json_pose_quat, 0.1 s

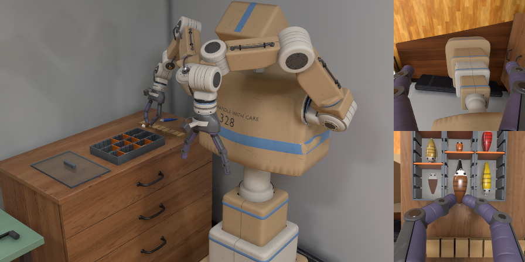R -92 -632 88, 42 -1 -91, -3 -100 0, 6, tips 0 -11 146, 0 11 147. L 402 82 294, 0 0 -100, 0 -100 0, 126, tips 0 75 146, 0 -74 147. Base. Camera 1300 802 856, -71 -59 -38, -64 77 0
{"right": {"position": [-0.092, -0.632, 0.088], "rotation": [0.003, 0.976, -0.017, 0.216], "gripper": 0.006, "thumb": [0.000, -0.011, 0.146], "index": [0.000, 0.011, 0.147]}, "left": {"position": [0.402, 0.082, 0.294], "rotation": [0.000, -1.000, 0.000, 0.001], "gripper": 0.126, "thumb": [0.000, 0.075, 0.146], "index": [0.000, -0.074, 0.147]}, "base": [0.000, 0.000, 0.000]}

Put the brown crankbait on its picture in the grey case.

{"right": {"position": [-0.092, -0.631, 0.089], "rotation": [0.004, 0.976, -0.017, 0.216], "gripper": 0.000, "thumb": [0.000, -0.007, 0.145], "index": [0.000, 0.006, 0.145]}, "left": {"position": [0.402, 0.084, 0.294]}, "base": [0.007, 0.016, 0.001]}
